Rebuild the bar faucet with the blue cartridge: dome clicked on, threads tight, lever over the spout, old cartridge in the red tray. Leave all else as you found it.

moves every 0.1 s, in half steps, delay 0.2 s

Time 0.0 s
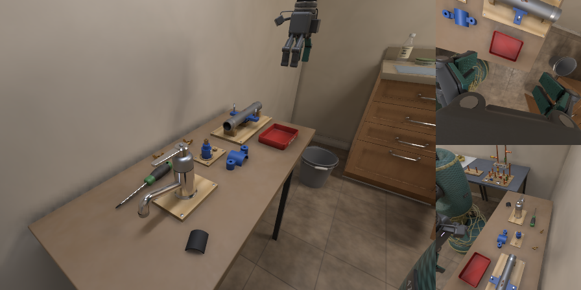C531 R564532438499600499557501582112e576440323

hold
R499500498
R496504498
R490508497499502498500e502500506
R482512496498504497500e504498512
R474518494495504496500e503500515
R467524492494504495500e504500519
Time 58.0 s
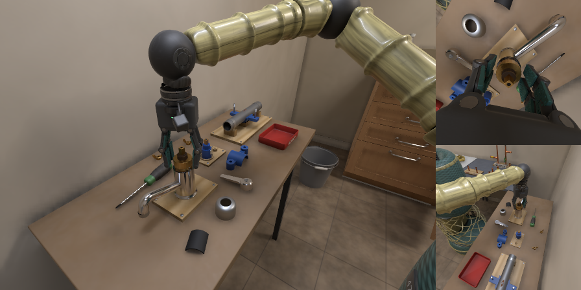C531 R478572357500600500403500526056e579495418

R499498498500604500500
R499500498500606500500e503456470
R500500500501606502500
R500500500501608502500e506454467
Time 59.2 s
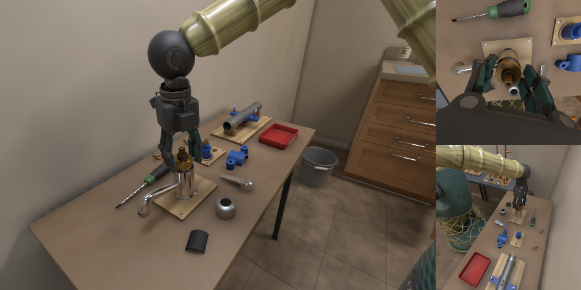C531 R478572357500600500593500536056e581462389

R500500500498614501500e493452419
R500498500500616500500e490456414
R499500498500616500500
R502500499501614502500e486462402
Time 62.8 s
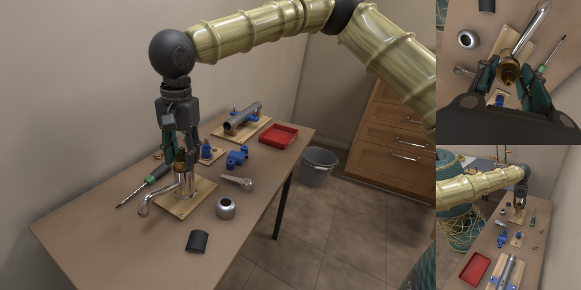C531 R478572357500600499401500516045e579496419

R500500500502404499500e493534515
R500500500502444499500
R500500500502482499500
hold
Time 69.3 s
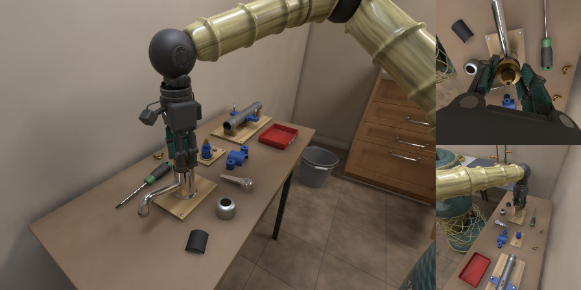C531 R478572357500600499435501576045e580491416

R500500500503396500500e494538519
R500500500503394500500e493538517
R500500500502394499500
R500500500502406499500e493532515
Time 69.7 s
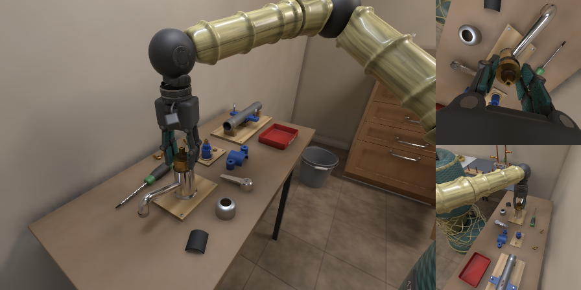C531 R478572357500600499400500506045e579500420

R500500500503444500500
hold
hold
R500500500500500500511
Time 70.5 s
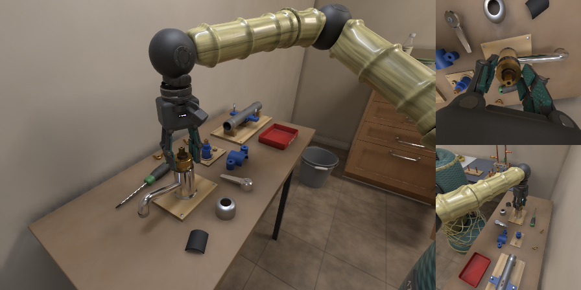C531 R478572357500600499412500453056e578504423

R500500500500528500500
R500500500500572500500e503474488
R500498497500598500500
R499498498500604500500e504464482
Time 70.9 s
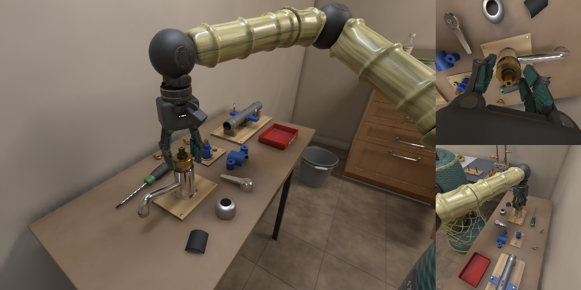C531 R478572357500600500403500477056e579502421

R499498498500604500500
R500500500501604502500e506460478
R502500499501606502500
R502500499498606501500e504460475
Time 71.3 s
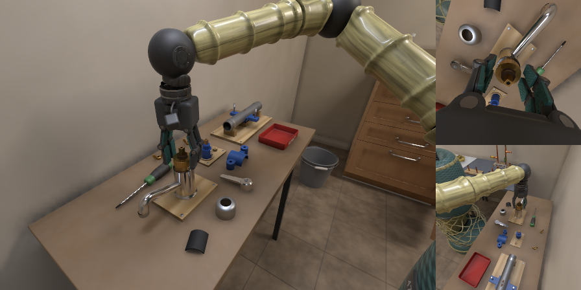C531 R478572357500600500410500545056e580493417

R499498498498606501500
R500500500500606500500e504456468
R500498500500608500500e503456466
R500500500500610500500e503454463
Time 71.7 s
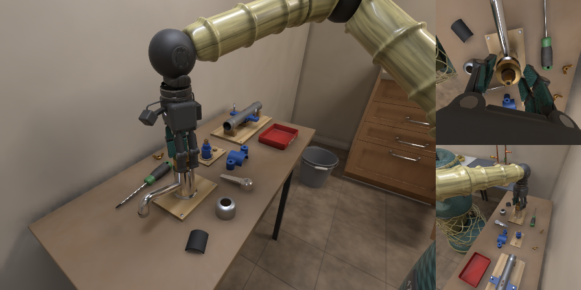C531 R478572357500600500471500596056e581483410

R500498500501610502500
R499498498501610502500e504448450
R499498498500612503500
R500500500498616501500e500446441
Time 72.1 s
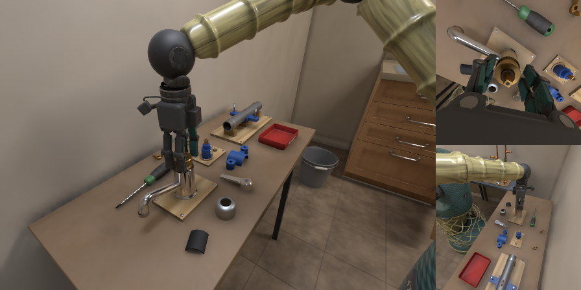C531 R478572357500600500552500586056e581472400

R502498499500616500500e499446437
R500498500500616500500
R500500500501614502500e496448422
R499498498501614502500
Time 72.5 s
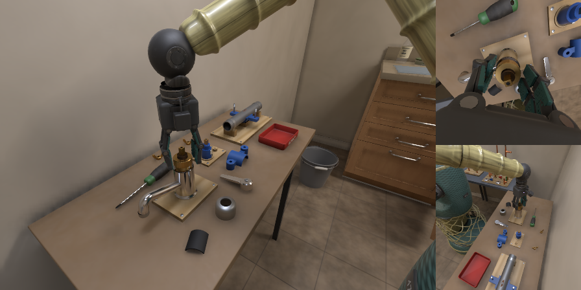C531 R478572357500600500599500515056e581460386

R502500499500616500500e490454414
R502498499500616500500
R500500500501614502500e487462406
R500498500501584502500
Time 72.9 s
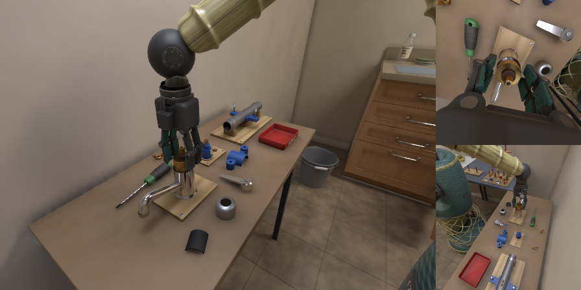C531 R478572357501600500574499433056e579450366

R500498500501536502500
R500500500500508500500
R500500500
R500500500500498500460
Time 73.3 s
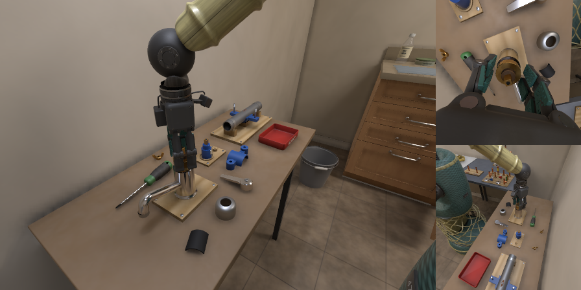C531 R478572357500600500533500406056e577446357

R500500500500498500460
R500500500500500500460
R498500501500500500460
R500500500500500500490
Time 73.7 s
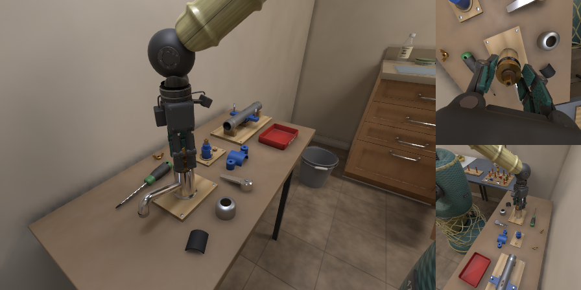C531 R478572357500600500533500406045e577446357

R500500500500470500490
R500500500500422500490e513524570
R500500500500392500500e514538596
R500500500500384500500e514544598
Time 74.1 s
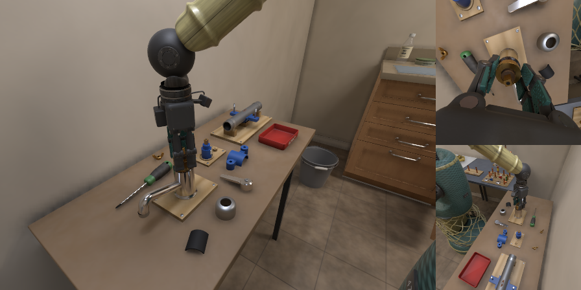C531 R478572357500600500549500413045e579449364

R500500500500382500500e510548596
R500500500499384498500e508552590
R500500500499384498500e505556583
R500500500500384497500e501558578
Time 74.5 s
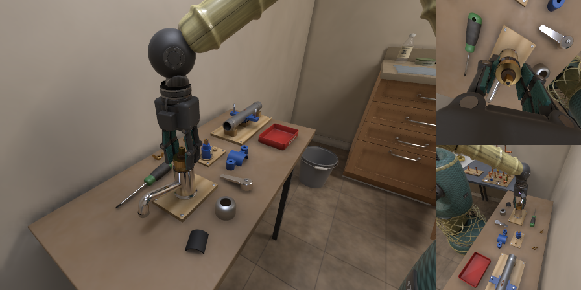C531 R478571357500600500598500482045e581458384

R500500500500384497500
R500500500500384497500e497558564
R500500500500386497500e496560560
R500500500500388497500e493556549
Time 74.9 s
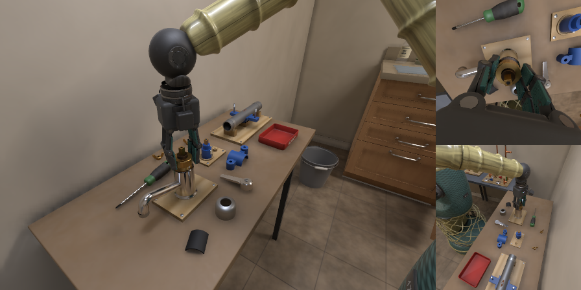C531 R478571357499600500576501565045e582471400

R500500500502390496500e493552542
R500500500503390498500
R500500500503392498500e492546533
R500500500503394498500
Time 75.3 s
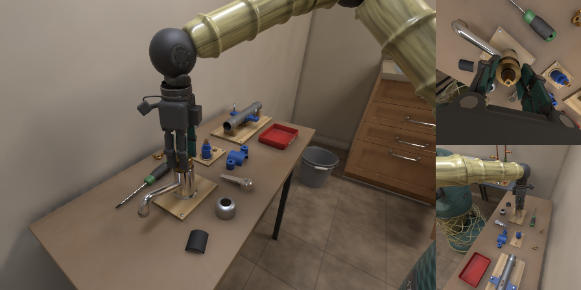C531 R478571357500600499490501600045e581482410

R500500500502394499500e491542526
R500500500503394500500e494544526
R500500500503394500500
R500500500503394500500e492538520
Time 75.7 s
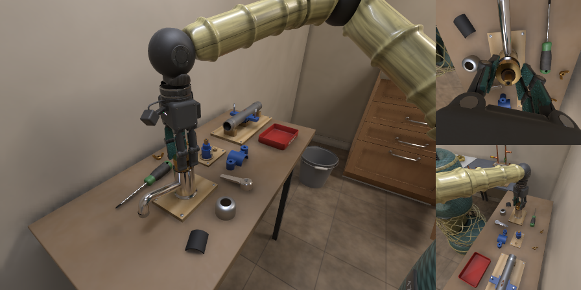C531 R478571357500600499421501562045e580493417

R500500500503394500500
R500500500503394500500e496536518
R500500500502396499500
R500500500502424499500e497526512
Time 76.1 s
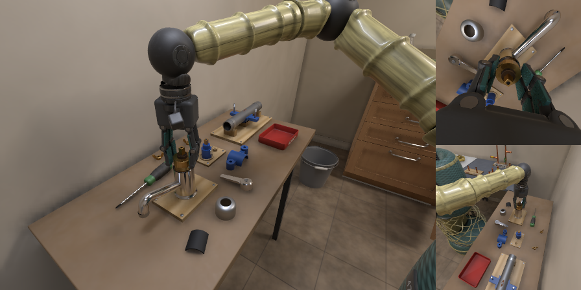C531 R478571357500600500400500496045e579501421

R500500500500466500500
hold
hold
R500488500
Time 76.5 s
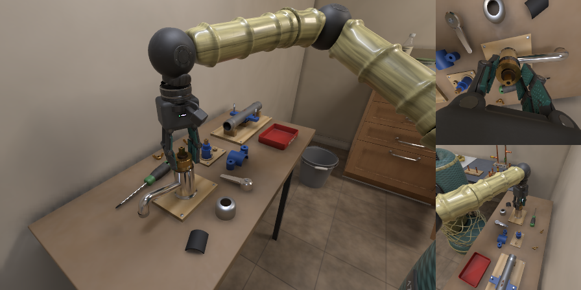C531 R478571357500600500412500453045e578505423

R500476500
R500468500
R500464497
R499452496e504482492
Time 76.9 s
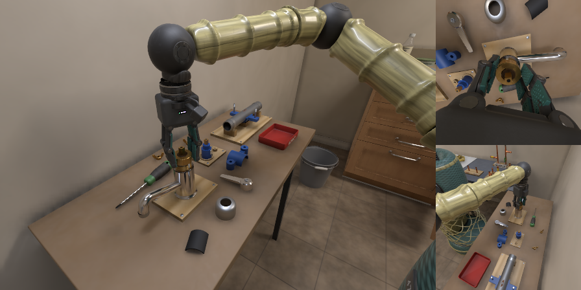C531 R478568357500600500412500453045e579502422

R498440487500506500500e500476486
R493450449500530500500e481460467
R486468404500554500500e459446446
R482486382500564500500e447444432
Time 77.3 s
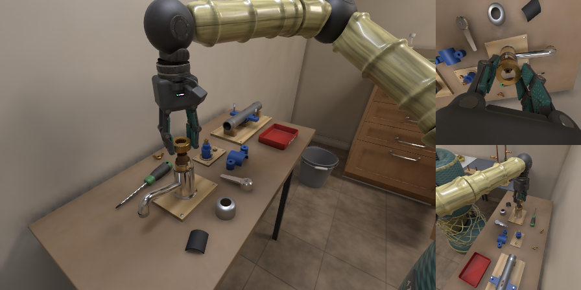C531 R477556353500600499408500462045e578497418

R483500380500566500500e445448426
R483518384498566501500e444456425
R483538390498566501500e445464426
R487566406498566501500e448476434
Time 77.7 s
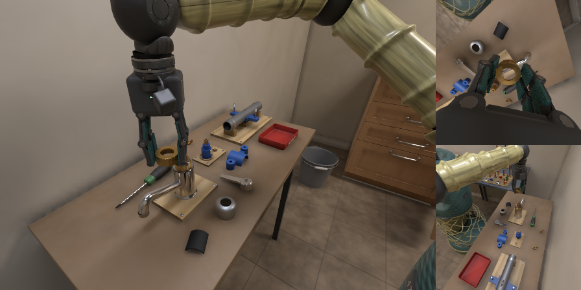C531 R474555330500600501400500505045e565485402

R489590427498566501500e449488443
R493606449498560501500e453502455
R496614466498552501500e456512465
R499612481498530501500e460526482
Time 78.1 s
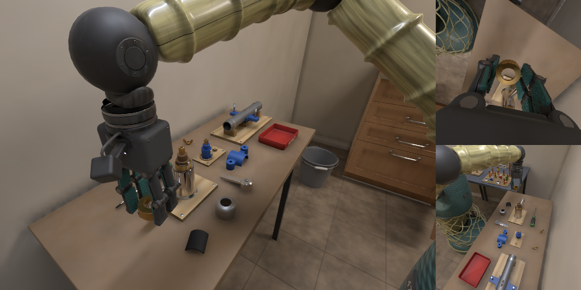C531 R471571311501600500415500552045e554481388

R500600493e465532493
R500574497e474528499
R500542500e486518500
R500526500501500502500e493510500
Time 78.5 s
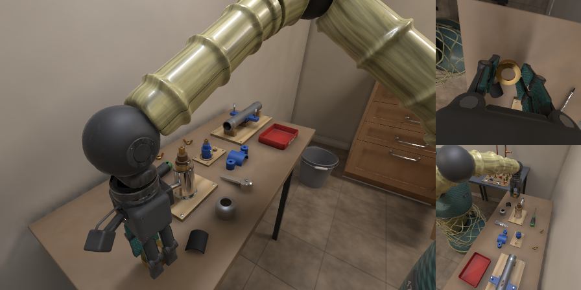C531 R470594307501600500426501567045e546487385

R500518500
hold
R500504500
hold
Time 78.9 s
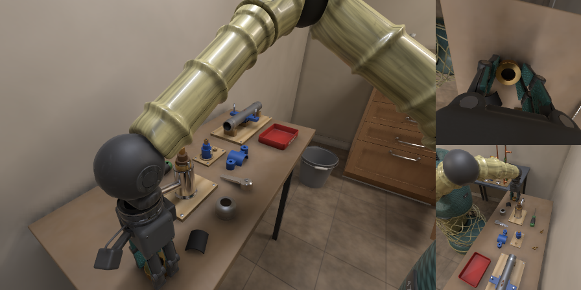C531 R470599307500600500426500567045e545489385

hold
R500500500
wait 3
R500500500500500500513
hold
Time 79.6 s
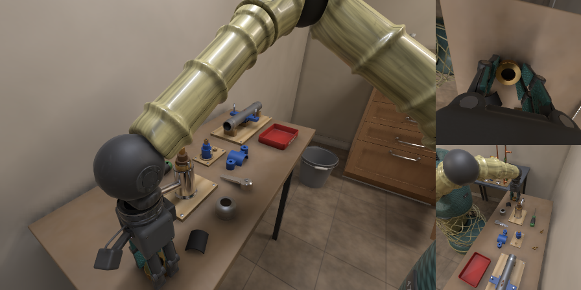C531 R470599307500600500426500567046e545489385

hold
hold
R500492500
R502476499
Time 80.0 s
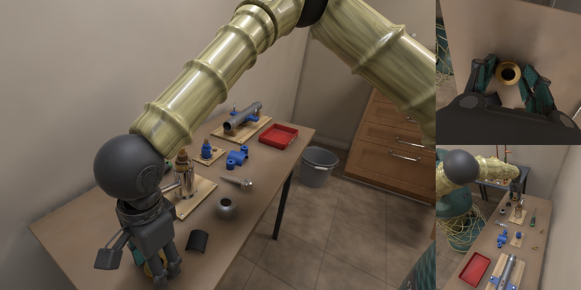C531 R470599307500600500426500567058e545489385

R503452500
R501424502e528472505
R500402507500510500500e538464505
R503390518500532500500e549450499
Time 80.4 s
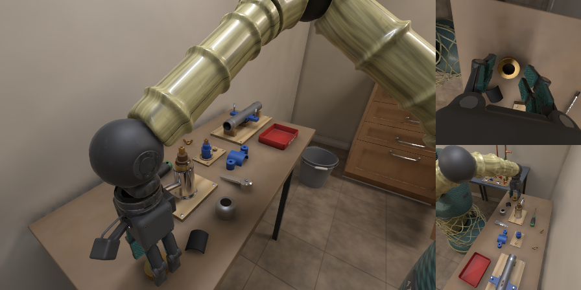C531 R471589307500600500426500567058e549484385

R504386534500554500500e561438496
R507392551500570500500e569436497
R511410573500578500500e576442502
R514436596500580500500e577454511
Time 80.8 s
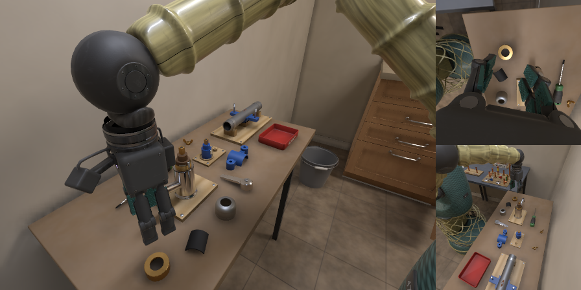C531 R472564314499600500455500589058e562472385

R515460610500580500500e574466518
R516480619500580500500e567474518
R516500619500580500500e559480517
R515516614500578500500e547486513
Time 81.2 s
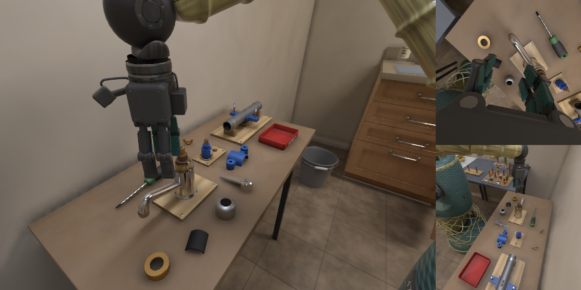C531 R475555338500600500515500599058e579464389

R513534594502566499500e530492511
R508552549502534499500
R502558513
R499548498503500500500
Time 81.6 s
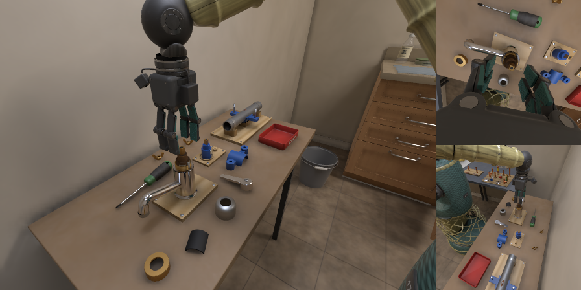C531 R478563357500600499558500582058e585462392

R499530498
hold
hold
hold
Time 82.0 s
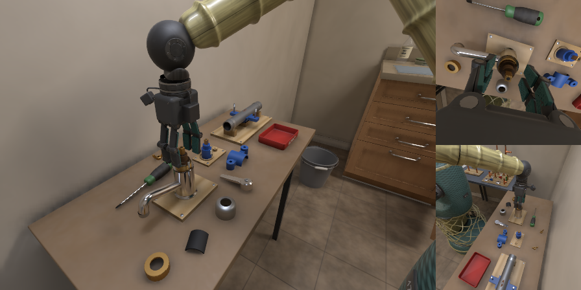C531 R478569357500600500558500581058e582463392

R502500499
hold
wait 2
R499500498500500500460
R499500498500500500460
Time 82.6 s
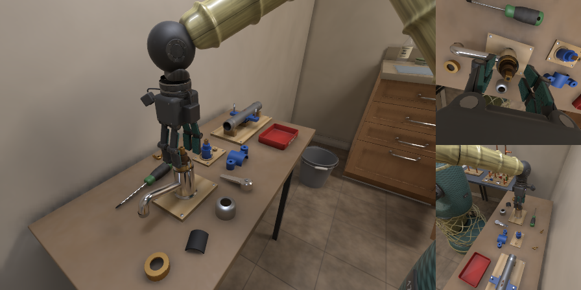C531 R478569357500600500558500582058e583463392

R500500500500500500460
R500498500500500500460
R500500500500500500490
R500500500500500500490
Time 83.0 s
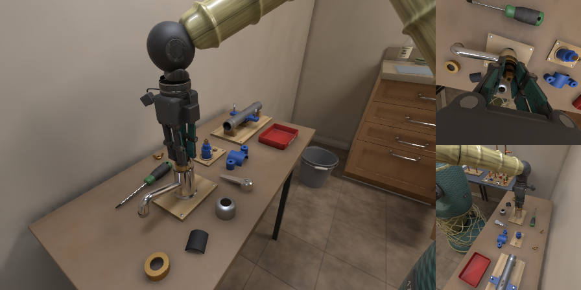C531 R478569357500600500558500582022e583463392

R500500500500500500490
hold
R500494500
R500482500e508502504
R500468500
R500462500
R502456499
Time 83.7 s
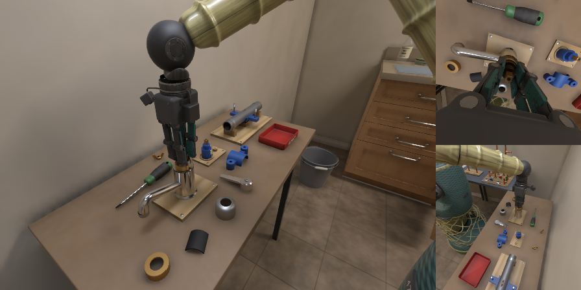C531 R478567357500600500558500582022e584464392

R504444502
R514432512e535486504
R537428535e561490520
R561438557e584492531
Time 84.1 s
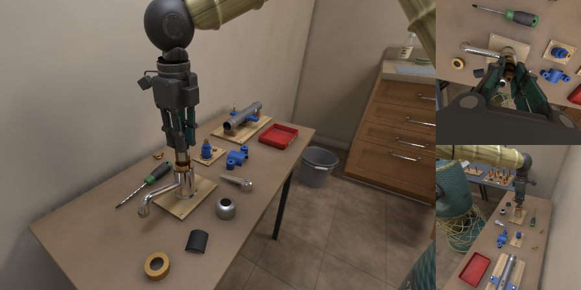C531 R478556357500600500558500582022e589460391

R578462572e595500540
R586486579e599510545
R587498583e599518545
R589500584e597524543
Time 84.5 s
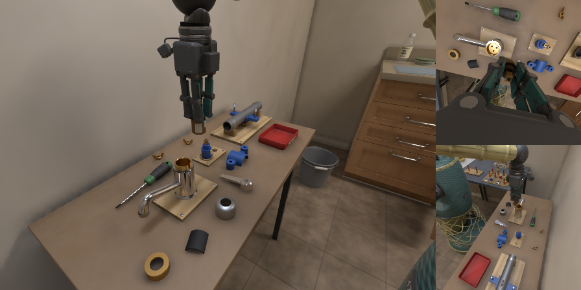C531 R492545371499600500558501582022e609460400

R591500582e598528541
R588500582e598532538
R588502582e598536533
R588502582e597542532
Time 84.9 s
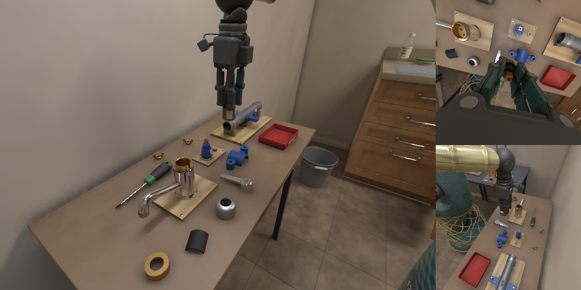C531 R512545389499600500558501582022e632467409

R588500582e596546527
R588500582e593550524
R590502581e591556524
R587510580e587560522
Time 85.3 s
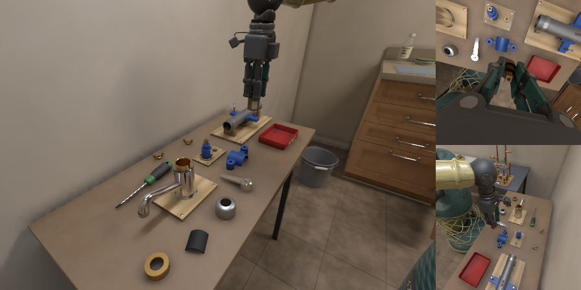C531 R534545409499600500558501582022e654478416

R584526580e580568522
R577548573e571574523
R565574559e559576524
R549596544e542590531
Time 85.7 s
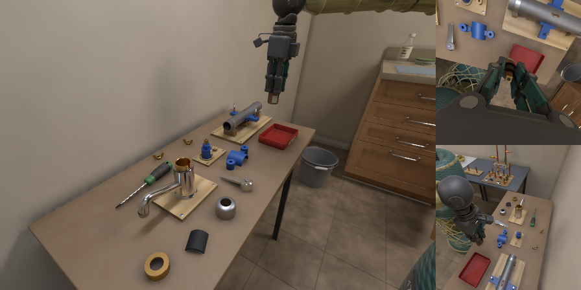C531 R550549425499600500558501582022e673493421

R532610531e528600536
R520614520e517596534
R510604507e511584529
R504584502e504558519
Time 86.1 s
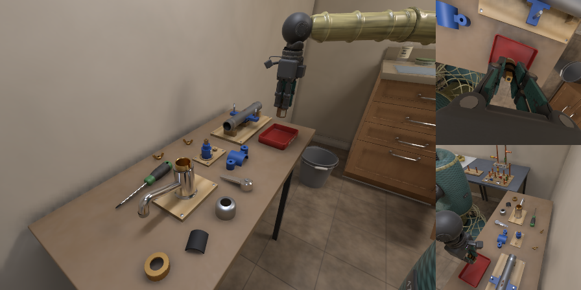C531 R560570434500600500558500582022e680514428

R502556499500500500500e501528509
R499532498e498512504
R499520498
R499514498
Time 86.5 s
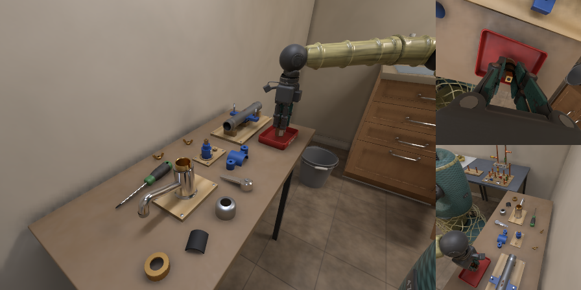C531 R561587435500600500558500582022e681522431

hold
hold
hold
hold
R502500499500500500522
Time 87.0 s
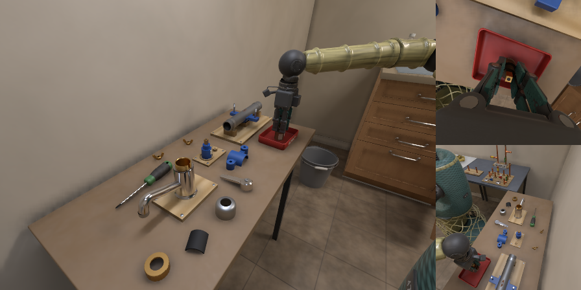C531 R561589435500600500558500582022e681522431

hold
hold
hold
R499490498
R499472498
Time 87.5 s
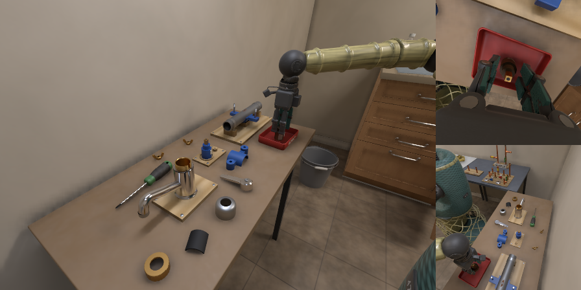C531 R561589435500600500558500582044e681523431

R496450498e498502501
R489422495e491492501
R471414487e472458498
R436426469
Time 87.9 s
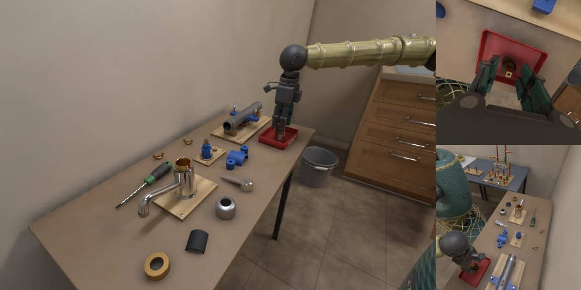C531 R560581434500600500558500582044e680522431

R406450454
R390476446e390410495
R386494444e383428495
R387502448e381438492
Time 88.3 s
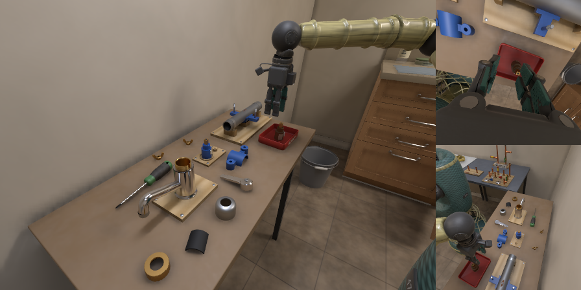C531 R545567428500600500558500582044e661502430

R387502448500498503500e380448487
R384500445e380456483
R386500444e379464479
R386502447e379470476
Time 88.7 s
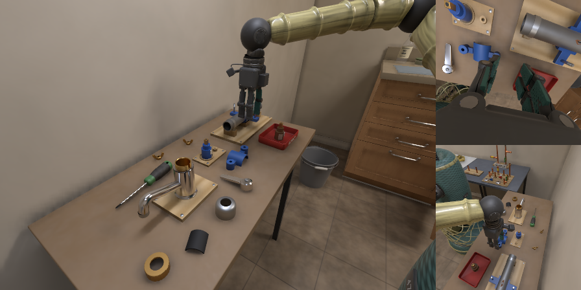C531 R520567416501600500557499582044e634489427

R391508450e385470469
R407520456e399476469
R430528467e423494479
R462532485
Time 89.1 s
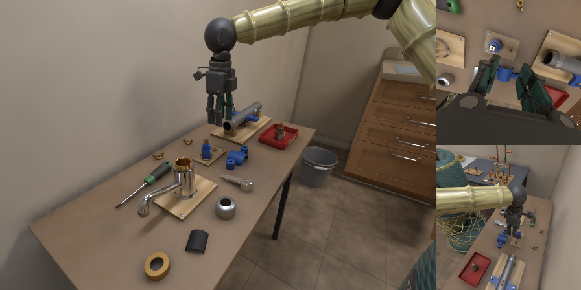C531 R496568404501600500557500582044e609483420

R488526497
R500512500
hold
hold
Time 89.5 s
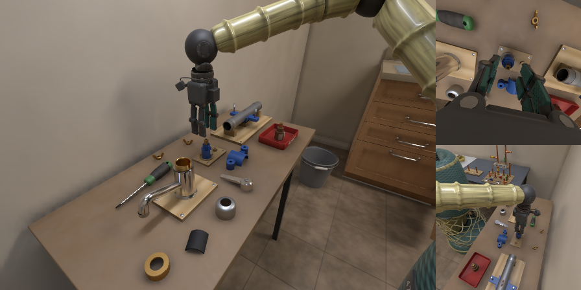C531 R489574401500600500557500582044e603484419

hold
hold
hold
hold
R503520498
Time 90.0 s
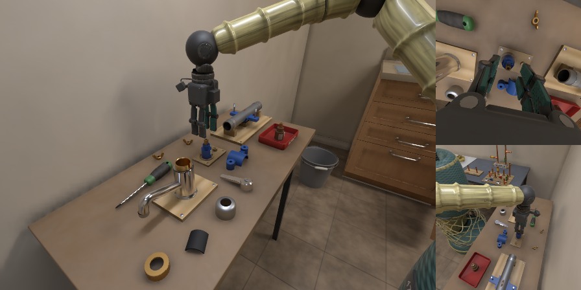C531 R489574401500600500557500582044e603484420

R508540497
R506550498e494518512
R502548499
R502538499
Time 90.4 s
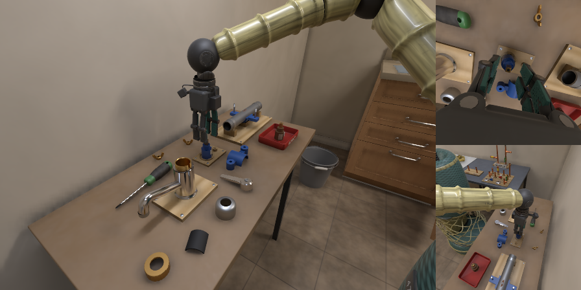C531 R490583401500600500557500582044e602486421

R502528499
R502514499
hold
hold
